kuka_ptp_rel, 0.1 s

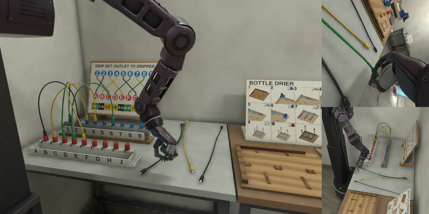R joints 57 41 -129 86 60 -72 153, 265 -310 55, -37 7 -92, -1 -100 -7, 2, tips 15 28 90, 16 48 91, 6 37 53, -8 34 48, -18 34 44. Torso joints 897. Base. Camera -335 -496 420, 92 30 -27, 31 -95 -1

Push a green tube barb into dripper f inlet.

PTP_REL {A1 1.32, A2 3.05, A3 0.30, A4 4.94, A5 -3.24, A6 0.81, A7 1.93}
GRIP(0.5)
SET_thumb({thumb_x 0.0, thumb_y 1.3, thumb_z -1.3})
SET_index({index_x -0.2, index_y -1.1, index_z -1.2})
